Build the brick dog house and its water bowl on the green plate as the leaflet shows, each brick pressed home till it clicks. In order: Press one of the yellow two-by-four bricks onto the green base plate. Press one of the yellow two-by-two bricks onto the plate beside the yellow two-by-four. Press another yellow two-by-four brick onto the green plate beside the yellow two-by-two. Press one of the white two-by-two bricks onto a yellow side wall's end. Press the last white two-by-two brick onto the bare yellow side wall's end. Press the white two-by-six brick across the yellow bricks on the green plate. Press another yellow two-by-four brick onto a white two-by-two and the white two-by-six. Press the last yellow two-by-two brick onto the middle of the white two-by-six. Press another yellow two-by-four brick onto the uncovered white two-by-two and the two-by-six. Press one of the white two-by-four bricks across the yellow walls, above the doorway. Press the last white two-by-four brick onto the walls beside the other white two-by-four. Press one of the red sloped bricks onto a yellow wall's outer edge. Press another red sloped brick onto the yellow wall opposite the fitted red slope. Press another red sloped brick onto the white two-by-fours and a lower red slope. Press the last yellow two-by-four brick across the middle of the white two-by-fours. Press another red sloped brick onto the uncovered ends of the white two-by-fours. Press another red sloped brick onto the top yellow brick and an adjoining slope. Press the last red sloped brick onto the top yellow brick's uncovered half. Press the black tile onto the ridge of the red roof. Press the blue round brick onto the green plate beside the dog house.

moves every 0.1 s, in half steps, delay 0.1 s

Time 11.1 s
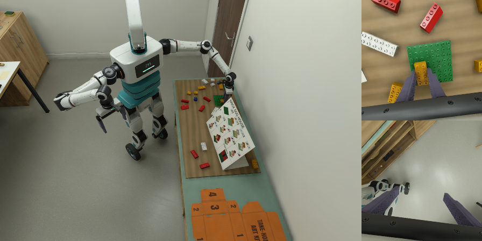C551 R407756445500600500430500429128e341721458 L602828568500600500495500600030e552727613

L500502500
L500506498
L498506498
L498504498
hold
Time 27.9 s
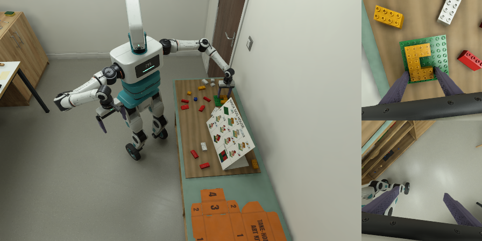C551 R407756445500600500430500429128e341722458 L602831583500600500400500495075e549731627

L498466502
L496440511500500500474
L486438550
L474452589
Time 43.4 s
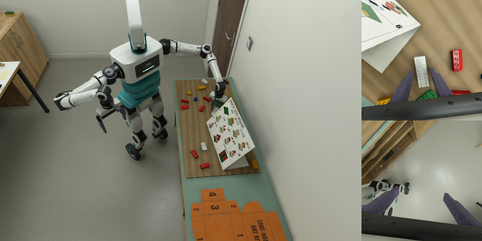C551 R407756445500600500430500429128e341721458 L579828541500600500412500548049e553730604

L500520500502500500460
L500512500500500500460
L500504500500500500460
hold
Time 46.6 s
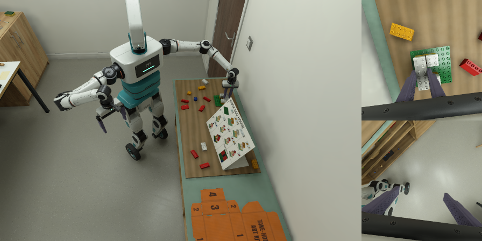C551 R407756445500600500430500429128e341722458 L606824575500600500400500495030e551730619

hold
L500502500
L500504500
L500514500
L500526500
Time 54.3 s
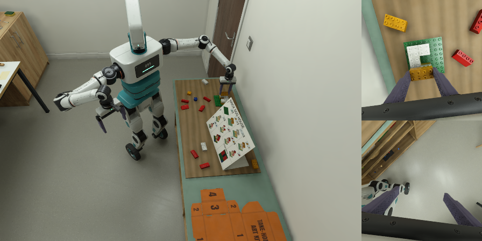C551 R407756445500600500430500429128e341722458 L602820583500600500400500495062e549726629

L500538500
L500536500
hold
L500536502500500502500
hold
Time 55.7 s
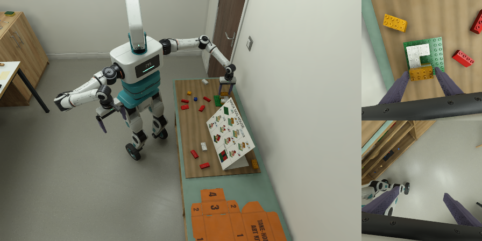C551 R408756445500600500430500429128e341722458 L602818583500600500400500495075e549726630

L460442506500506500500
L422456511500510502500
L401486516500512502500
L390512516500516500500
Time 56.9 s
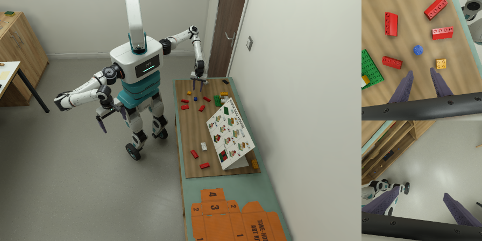C551 R407756445500600500430500429128e341722458 L541820592501600500403501525049e529725660

L429530510500510502500
L460526506500506502500
L481516502
hold
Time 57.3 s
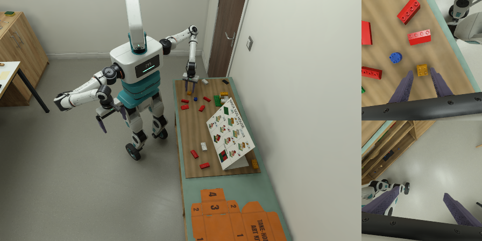C551 R407756445500600500430500429128e341722458 L527826594500600500405500532049e527724662

hold
hold
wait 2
L502514500
L502524500
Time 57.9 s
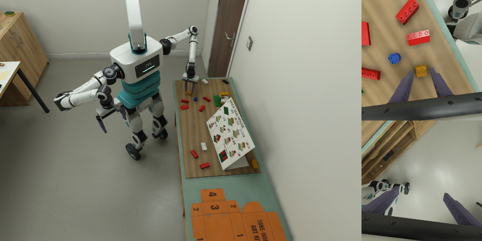C551 R407756445500600500430500429128e341722458 L527826594500600500405500532049e528725661

L500524500
L500520500500502500460
L500512500500500500460
L500504500500500500460
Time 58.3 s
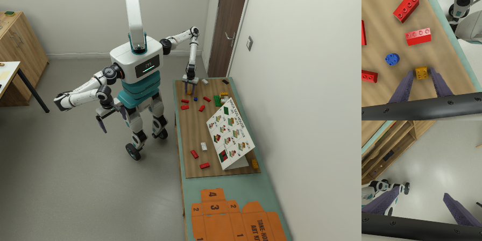C551 R407756445500600500430500429128e341722458 L527831594500600500405500532049e530725659

hold
hold
L500500500500500500469
hold
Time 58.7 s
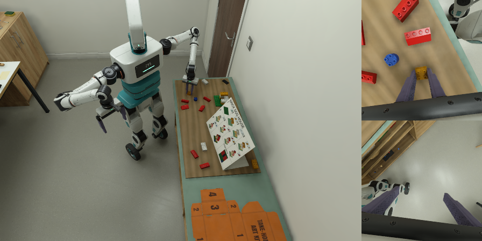C551 R407756445500600500430500429128e341722458 L527832594500600500405500532030e530726659

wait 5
L500478500
L500458500
L498456500
L498464500
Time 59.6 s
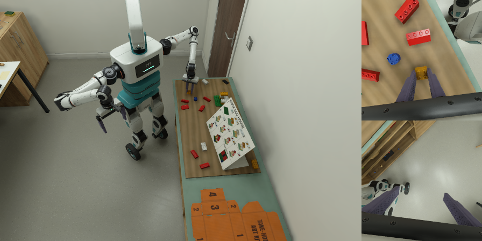C551 R407756445500600500430500429128e341722458 L527826594500600500405500532030e527724662

L500480500
hold
hold
hold
B500500494
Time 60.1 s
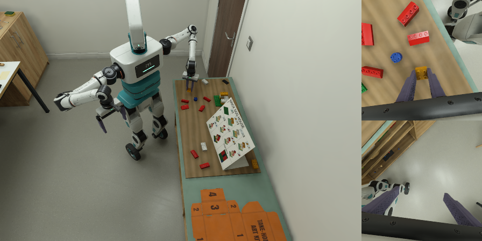C551 R407756445500600500430500429128e341722458 L527822594500600500405500532030e526724663

B500500483
B500500470
R498500500 L500500498 B500500459
B500500449
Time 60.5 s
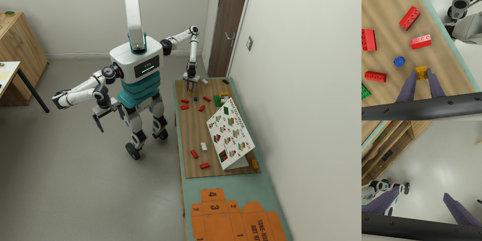C551 R399756446500600500425500434128e332722466 L528822587500600500408500538030e534724654

R498500500 L500500498 B500500440
B500500433
B500500429
R500500502 B500500426
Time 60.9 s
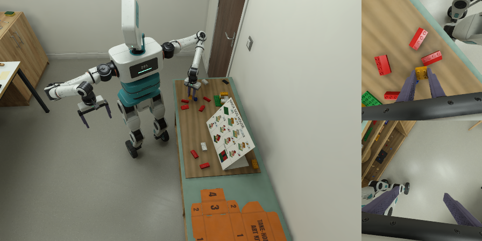C551 R376756453500600500414500449128e313721486 L530822567500600500416500555030e548724630

R500500502 B500500425
B500500426
B500500429
B500500435
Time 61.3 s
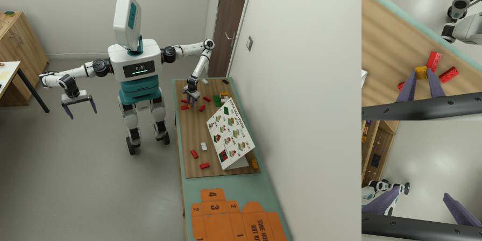C551 R353756466500600500405500467128e300721507 L527822546500600500429500571030e557724607

B500500442
B500500451
B500500461
R500500498 B500500472
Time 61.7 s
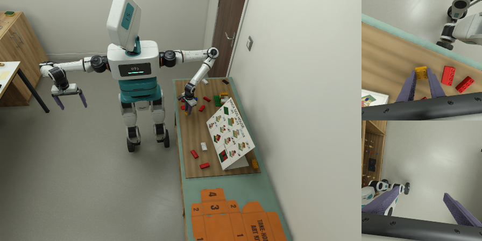C551 R336756480500600500401500485128e291721531 L521822527500600500443500582030e562724582

B500500484
R502500498 L502500502 B502500495
B509500500
B521500500
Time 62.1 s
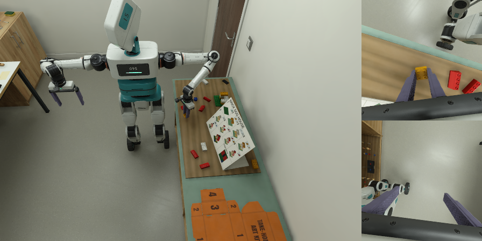C551 R331756485500600500400500491128e289722538 L519822522500600500448500585030e562724575

B534500500
B544500500
B552500500
B558500500
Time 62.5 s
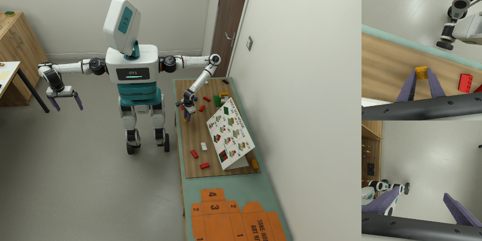C551 R332756468500600500400500491128e291722518 L520822506500600500448500585030e564724556

B562500500
B564500500
B562500500
B557500500
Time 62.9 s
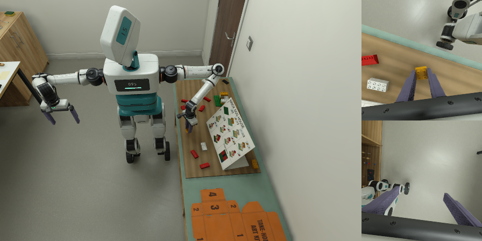C551 R335756444500600500400500491128e293722497 L522822482500600500448500585030e566724535

B551500500
B543500500
B532500499
B520500499
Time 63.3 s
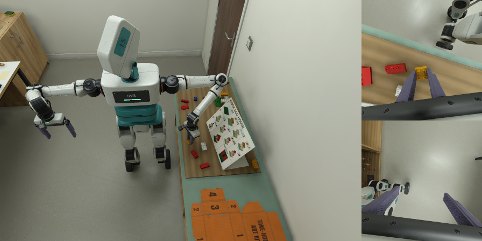C551 R337756421500600500400500491128e295722474 L525822458500600500448500585030e568724511

B508500501
B501500506
B499500516
B500500528
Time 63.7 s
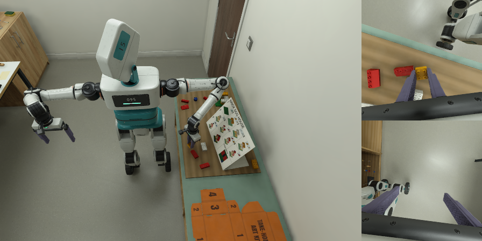C551 R338756415500600500400500490128e295722468 L525822454500600500448500585030e568724507

R502500498 B500500539
R502500498 B501500549
L502500502 B501500559
R500500498 B500500566
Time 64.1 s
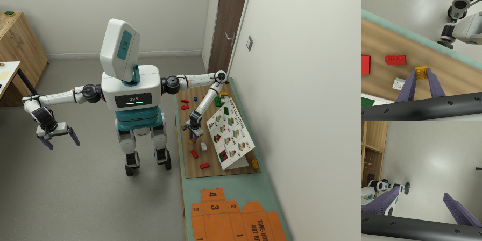C551 R351756404500600500403500477128e303722446 L531822467500600500436500577030e565724529

B500500571
B500500574
B500500575
B500500575
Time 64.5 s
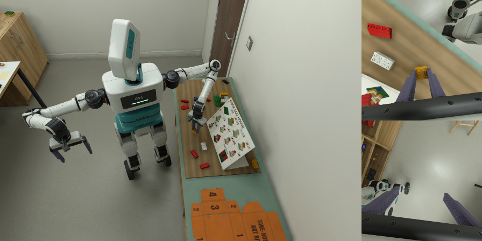C551 R371756390500600500409500458128e314722425 L536822487500600500423500564030e559724552

R502500500 B500500572
B500500567
R500500500 B500500561
R498500500 B500500553
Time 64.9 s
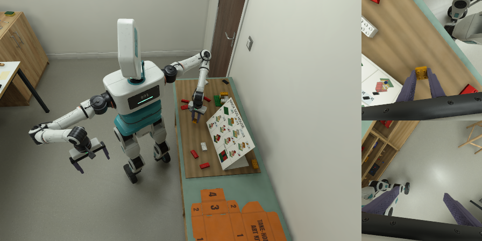C551 R397756379500600500421500439128e334722401 L536822511500600500411500545030e544724579

B500500543
L500500500502500500500 B500500532
R498500500 B500500520
L500500498 B500500509
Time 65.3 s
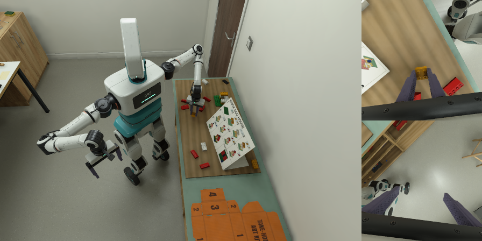C551 R415756376500600500430500428128e349722388 L533822526500600500405499531030e532724595

R498500502
L500498498
hold
hold
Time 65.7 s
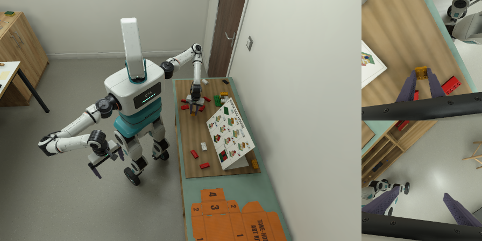C551 R416756376500600500431500428128e349722388 L533822527500600500405499531030e532724595

hold
L500470500
L505440503
L525422517500496500500
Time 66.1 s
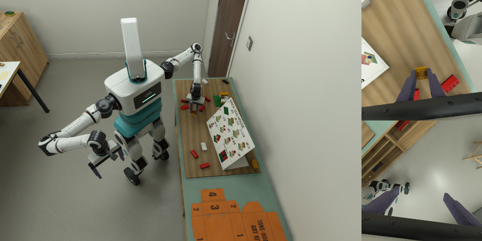C551 R416756376500600500431500428128e349722388 L534818527500600500405500531030e531724596

L550422533500492500500
L574442548502490500500
L590468557502488500500e469502520
L598484561500486500500e479506512
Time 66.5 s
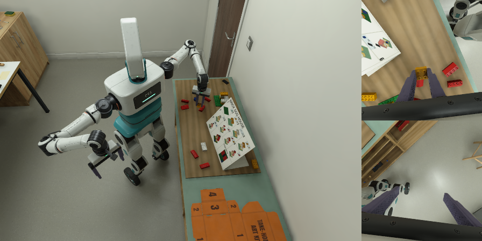C551 R416756376500600500431500428128e349722388 L549803536499600500403499523030e519722604

L597488563500486500500e491504504
L597488565502486498500e502502498
L599488563502486498500e512502492
L600490561500488498500e521502488
